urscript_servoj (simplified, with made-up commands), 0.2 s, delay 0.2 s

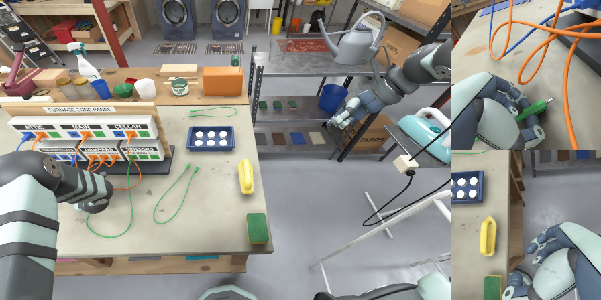R joints 167 43 4 92 34 -60 13, 461 -333 350, -19 80 -57, 59 -37 -72, 20, tips 14 17 91, 14 62 92, 5 37 62, -8 34 55. L joints 102 17 3 86 37 22 89, 547 443 -3, 54 3 -84, 5 -100 0, 2, tips 15 -27 90, 16 -47 91, 6 -37 58, -8 -34 52. Torso joints 825. Base. Head -8 49. Camera 132 -13 676, 65 -10 -75, -15 -99 0
right: servoj([2.9122, 0.7518, 0.0658, 1.6020, 0.5981, -1.0524, 0.2350])
right: rq_move(193)
right: set_thumb([0.014, 0.017, 0.091])
right: set_index([0.014, 0.062, 0.092])
right: set_middle([0.005, 0.037, 0.062])
right: set_ring([-0.008, 0.034, 0.055])
left: servoj([1.7727, 0.2990, 0.0448, 1.5054, 0.6410, 0.3921, 1.5459])
left: rq_move(249)
left: set_thumb([0.015, -0.027, 0.090])
left: set_index([0.016, -0.047, 0.091])
left: set_middle([0.006, -0.037, 0.058])
left: set_ring([-0.008, -0.034, 0.052])
set_torso([0.825])
set_base([0.000, 0.000, 0.0000])
set_head([-0.1465, 0.8495])

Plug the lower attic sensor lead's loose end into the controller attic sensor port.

right: rq_move(192)
right: set_thumb([0.014, 0.017, 0.090])
right: set_index([0.013, 0.062, 0.092])
right: set_ring([-0.009, 0.034, 0.056])
left: servoj([1.7705, 0.2990, 0.0445, 1.5033, 0.6408, 0.3920, 1.5457])
left: rq_move(255)
left: set_thumb([0.016, -0.036, 0.086])
left: set_index([0.017, -0.039, 0.087])
left: set_middle([0.006, -0.037, 0.054])
left: set_ring([-0.008, -0.034, 0.049])
set_base([0.000, 0.000, 0.0001])
